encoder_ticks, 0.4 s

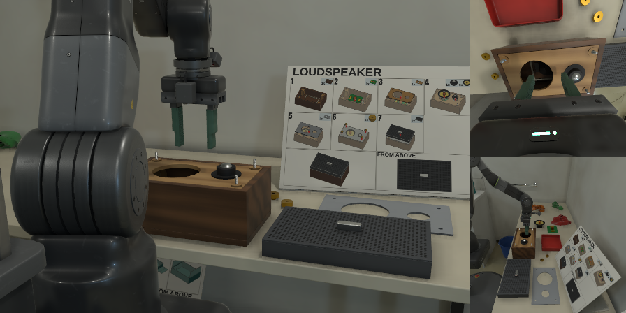R joints -16 27 96 0 57 16, 487 56 156, 0 1 -100, 0 -100 -1, 54. Torso joints 411. Base. Camera -392 -328 381, 91 32 -26, 32 -95 -1
1865,2353,3142,2052,2695,2231,54,411,0,0,2048

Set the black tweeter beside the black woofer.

1961,2324,3182,2048,2685,2138,54,411,0,0,2048
